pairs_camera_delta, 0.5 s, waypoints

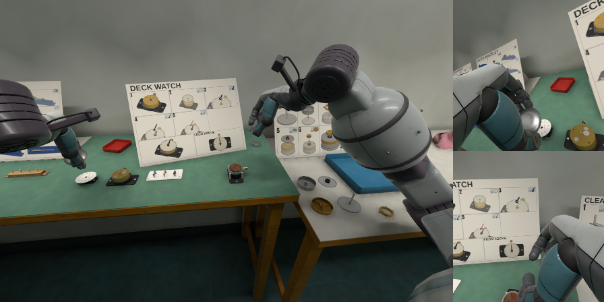R 75 -67 555, -52 70 49, 4 -55 83, 14, tips 24 34 133, 26 82 135, 8 54 93. L -399 9 482, -14 62 77, 64 65 -41, 45, tips 22 -24 153, 29 -89 154, 6 -89 154. Camera 401, 0 -85 -52

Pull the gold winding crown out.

R: position x=-42 y=+39 z=+9 rotation rx=+2.2 ry=+3.5 rz=-12.0 grip=-1 thumb thumb_x=+0 thumb_y=+0 thumb_z=+0 index index_x=+0 index_y=+0 index_z=+0 middle middle_x=+0 middle_y=-1 middle_z=+0 | L: position x=+0 y=+0 z=+0 rotation rx=+0.0 ry=+0.1 rz=+0.0 grip=-15 thumb thumb_x=+0 thumb_y=-15 thumb_z=-3 index index_x=+0 index_y=+10 index_z=-2 middle middle_x=+0 middle_y=+5 middle_z=-1
